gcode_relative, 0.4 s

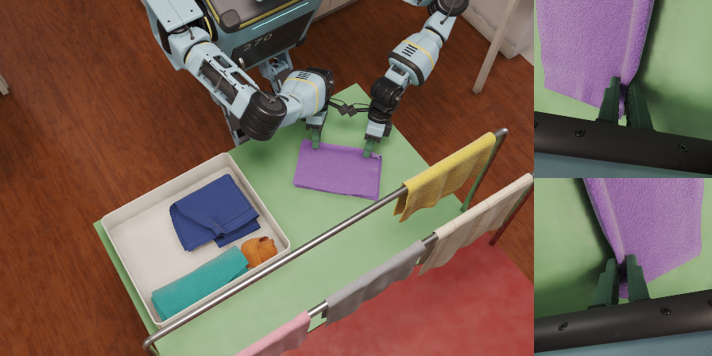R 340 2 806, 38 -25 -89, 63 -63 44, 11. L 447 114 802, 23 -37 -90, -63 65 -43, 10. Base. Camera 1149 -576 2372, -44 22 -87, 51 86 -4

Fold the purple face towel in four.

T1 G91 G1 X-7.5 Y7.8 Z4.5 A-0.2 B0.1 C0.0 S33.7
T2 G91 G1 X-8.3 Y7.3 Z3.9 A0.0 B0.0 C0.0 S34.3
